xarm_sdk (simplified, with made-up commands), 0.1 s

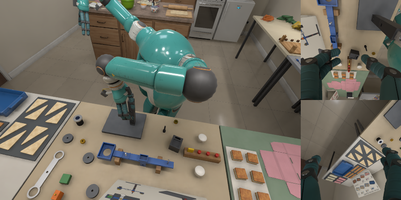R 330 -333 454, 27 -2 -96, 9 100 0, 126, tips 0 -75 146, 12 74 147, -12 74 147. L 342 223 291, -20 22 -96, -70 -71 -1, 44, tips 0 31 145, 12 -30 147, -12 -30 147. Base. Camera 518 600 805, -41 -55 -73, -83 56 4
right.set_servo_cartesian([329.5, -333.3, 454.1, 179.9, 15.6, 175.0])
right.set_gripper_position(850)
right.move_thumb(0.0, -74.9, 145.6)
right.move_index(11.5, 73.6, 146.7)
right.move_middle(-11.5, 73.6, 146.7)
left.set_servo_cartesian([341.7, 223.2, 291.2, -179.4, 17.2, -44.6])
left.set_gripper_position(294)
left.move_thumb(0.0, 30.7, 145.3)
left.move_index(11.5, -30.1, 146.8)
left.move_middle(-11.5, -29.9, 147.1)
base.move(0.0, 0.0, 0.0)

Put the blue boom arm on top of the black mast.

right.set_servo_cartesian([329.6, -333.6, 454.4, 180.0, 15.6, 175.0])
left.set_servo_cartesian([359.7, 261.2, 244.9, -179.6, 11.2, -44.6])
left.move_thumb(0.0, 30.8, 145.3)
left.move_index(11.5, -30.2, 146.7)
left.move_middle(-11.5, -30.0, 147.0)
base.move(0.0, -0.1, 0.0)
